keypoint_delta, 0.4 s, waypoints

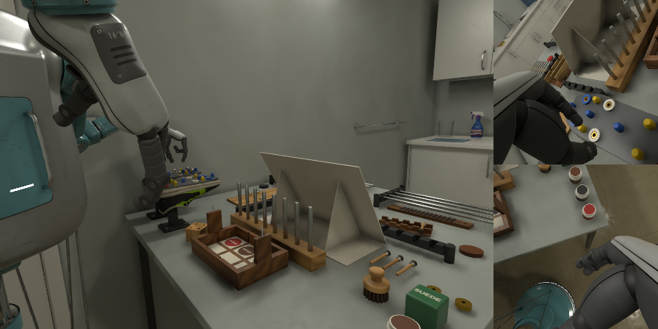R -147 37 288, -57 65 50, 71 69 -10, 96, tips 15 -12 123, 21 106 124, 4 106 125. L -273 164 1059, 2 100 0, -99 2 -11, 14, tips 15 -26 124, 15 -67 125, 7 -43 74. Base. Camera 416, -1 18 98, 100 4 0

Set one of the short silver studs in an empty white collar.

R501500502499500500499500499t500500500i500500500 L501501501495500500504500501t500499500i500501500m500500499 B493603462
